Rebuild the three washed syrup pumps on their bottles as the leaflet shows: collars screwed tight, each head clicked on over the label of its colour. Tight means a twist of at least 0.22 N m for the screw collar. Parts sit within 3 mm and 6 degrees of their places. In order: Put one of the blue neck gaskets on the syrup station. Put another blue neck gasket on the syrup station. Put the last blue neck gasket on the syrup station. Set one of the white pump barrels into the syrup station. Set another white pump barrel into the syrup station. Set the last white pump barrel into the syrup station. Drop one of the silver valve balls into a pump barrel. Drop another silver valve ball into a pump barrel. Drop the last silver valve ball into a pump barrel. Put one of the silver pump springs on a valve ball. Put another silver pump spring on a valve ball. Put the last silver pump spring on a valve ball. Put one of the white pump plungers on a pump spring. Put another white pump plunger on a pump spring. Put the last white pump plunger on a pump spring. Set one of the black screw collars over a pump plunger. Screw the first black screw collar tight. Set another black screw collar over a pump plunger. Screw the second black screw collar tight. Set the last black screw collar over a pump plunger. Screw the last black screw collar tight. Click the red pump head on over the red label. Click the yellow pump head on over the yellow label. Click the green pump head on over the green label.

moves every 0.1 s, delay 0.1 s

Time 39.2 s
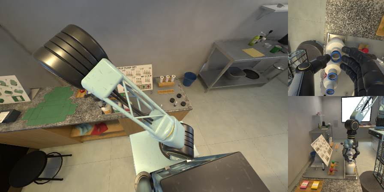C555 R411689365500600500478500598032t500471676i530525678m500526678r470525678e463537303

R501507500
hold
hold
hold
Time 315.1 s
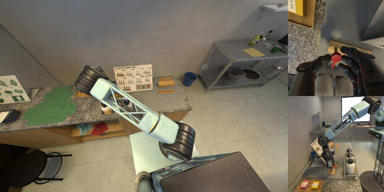C555 R406714410510598486593496537028t500474675i530521677m500526678r470519677e442585332

R501489500m500490497
R504479498
R509472495i500499500
R516464490
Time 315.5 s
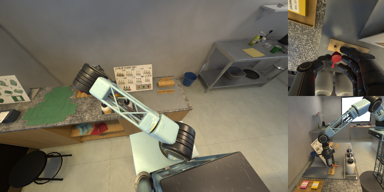C555 R407708409510598486593496537028t500475675i530520676m500526678r470517676e443581331

R523460485t500506498e509462480
R529459480
R533461476499499499500i500501500m500491498
R536464475t500505499r500501501
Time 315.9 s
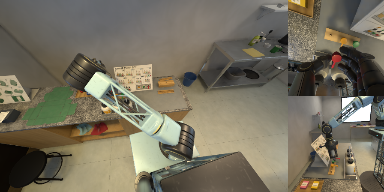C555 R417692402509599486593496537028t500475675i530519677m500526678r470517676e448565323

R538466474
R538467473
R538469472
R540471471500499499500t500505499m500492498
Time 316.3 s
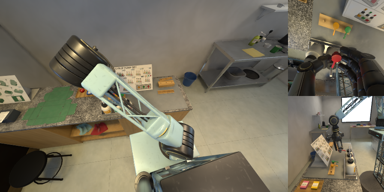C555 R432678391510599486593496537028t500475676i530520677m500526679r470518677e457546313

R541473471t500504499i500501501m500493498
R541476470e526469475
R541480471t500503499r500501500
R537486472499499498500i500501500
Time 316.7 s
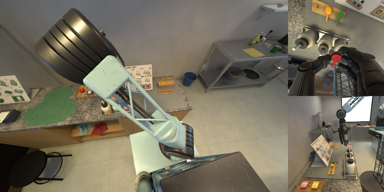C555 R449667379510599487592496538028t500475676i530521677m500526679r470518677e469531302

R533491475t500502499m500494498
R524502482r500501500
R516511488t500503499m500493498
R507513495t500506499i500499500m500492499r500499500
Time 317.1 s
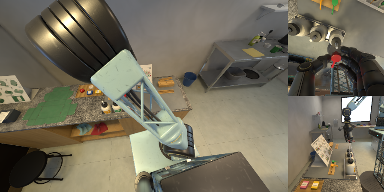C555 R461666370511598486592496539029t500474676i530522677m500526678r470519677e479522296

R502510498t500508498i500498500m500492498r500498500
R501505499m500491498
Rt500506498m500492498
Rt500504499m500493498
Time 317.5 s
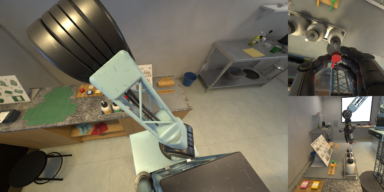C555 R463669369511598486592495539028t500475676i530520677m500526679r470517677e478523297

Rt500503499i500501500r500501500
Rt500511500m500491499
Rt500520494m500486495
R500500500
Rt500516494m500483494
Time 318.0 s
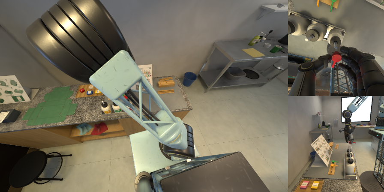C555 R463669369511598486592495539027t500477677i530521677m500527680r470518677e478523296

Rt500513495m500480494
Rm500478493
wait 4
R498500502499501499500
R496501504499501498500
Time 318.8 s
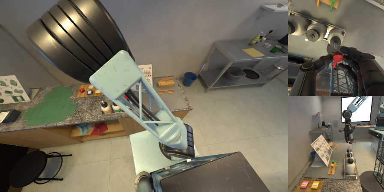C555 R463669369511598486592495539027t500480676i530521677m500530680r470518677e478523296

R494504507498502497500
R493507507498502497500
R496508505
R499508502
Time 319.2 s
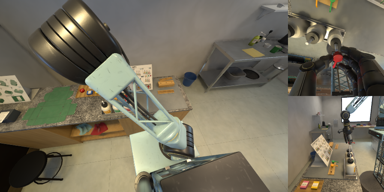C555 R461671371515597483593492537027t500480676i530521677m500530680r470518677e473527299

R501507500
R501507500
R500506500
R500505500
